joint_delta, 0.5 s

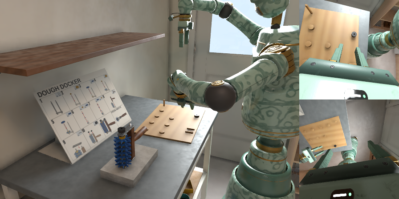R joints 134 23 -107 81 -95 116 -165, 495 -120 361, 0 0 -100, 0 -100 0, 110. L joints 74 61 -81 116 125 -68 146, 401 150 105, -8 -63 -77, -99 13 0, 38. Torso joints 341. Base. Camera 179 1216 552, 34 -87 -36, -93 -36 -1

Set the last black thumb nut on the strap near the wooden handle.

R499500500501500499501500 L486343446471429517505500
